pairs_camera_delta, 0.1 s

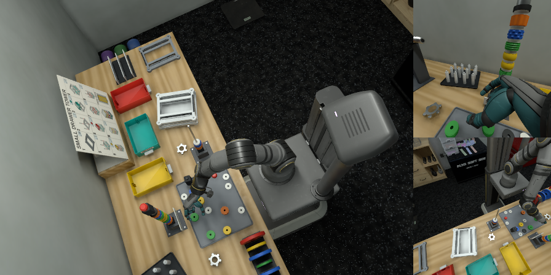R -43 333 1371, 34 83 44, -93 37 1, 30, tips 12 10 105, 13 69 105, 6 37 62. Base. Camera 2268, -16 -37 -92

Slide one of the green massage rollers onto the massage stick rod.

position x=+35 y=+53 z=+25 rotation rx=-2.9 ry=+1.4 rz=+1.0 grip=+1 thumb thumb_x=+0 thumb_y=-1 thumb_z=-1 middle middle_x=+0 middle_y=+0 middle_z=+0 | base forward=+0 left=+0 turn_left=+0.0
